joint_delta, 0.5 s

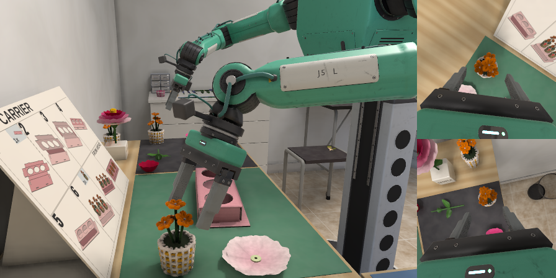R joints 63 66 -83 118 47 -70 -109, 560 -349 148, 43 -9 -90, -21 -98 0, 70. L joints 54 53 -68 90 47 -65 -126, 690 385 100, 44 11 -89, 22 -97 0, 86. Torso joints 710. Base. Camera 816 843 346, -32 -91 -27, -94 33 0

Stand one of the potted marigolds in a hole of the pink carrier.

R500501500501500500501500 L484460491416486552478500 B500500500
